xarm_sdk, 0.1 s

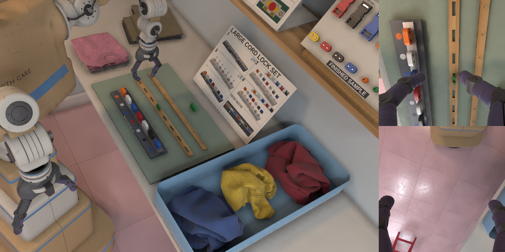R 388 -130 350, 0 0 -100, 0 100 0, 126, tips 0 -74 146, 0 74 147. L 89 525 146, 0 -1 -100, 34 94 0, 45, tips 0 31 146, 0 -30 147. Base. Camera 812 -316 1153, -33 57 -75, 77 63 14
right.set_servo_cartesian([388.2, -129.7, 349.6, -179.8, -0.1, 180.0])
right.set_gripper_position(850)
right.move_thumb(0.0, -74.4, 146.1)
right.move_index(0.0, 73.6, 146.7)
left.set_servo_cartesian([89.0, 525.2, 146.3, -179.7, 0.3, 160.3])
left.set_gripper_position(303)
left.move_thumb(0.0, 31.1, 146.5)
left.move_index(0.0, -30.5, 146.8)
base.move(0.0, 0.0, 0.0)

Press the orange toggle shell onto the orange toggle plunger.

right.set_servo_cartesian([388.1, -129.9, 349.7, -179.9, -0.1, 180.0])
left.set_servo_cartesian([112.8, 541.6, 158.7, -179.9, 0.1, 160.3])
left.set_gripper_position(305)
left.move_thumb(0.0, 31.2, 146.4)
left.move_index(0.0, -30.7, 147.0)
base.move(0.2, 0.0, 0.0)
